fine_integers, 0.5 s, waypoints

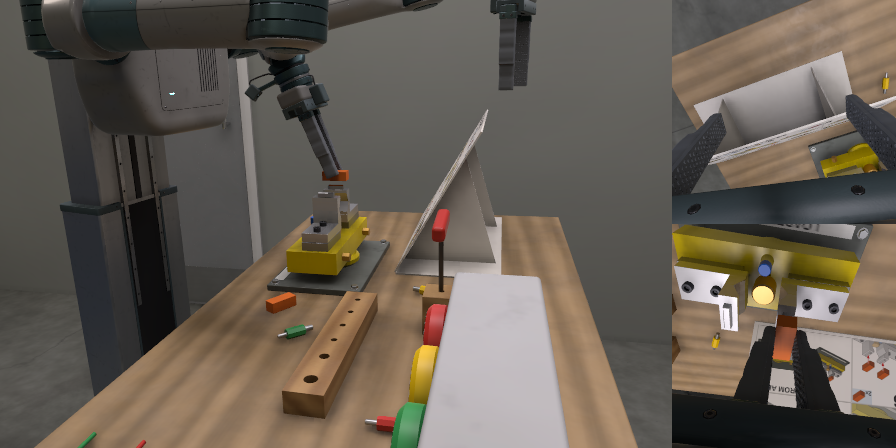R 403 59 187, 37 7 -93, -20 98 0, 19. L 706 219 339, 0 0 -100, 0 -100 0, 128. Base. Camera 915 -899 387, -45 85 -27, 89 46 -4
40335,5867,18716,-2805,27470,524,1891,70626,21924,33862,31413,14,-36,12800,0,0,0

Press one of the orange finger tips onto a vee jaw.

40345,5764,16959,-2805,27470,526,42,70653,21866,33837,31426,22,-23,12800,-32,10,2
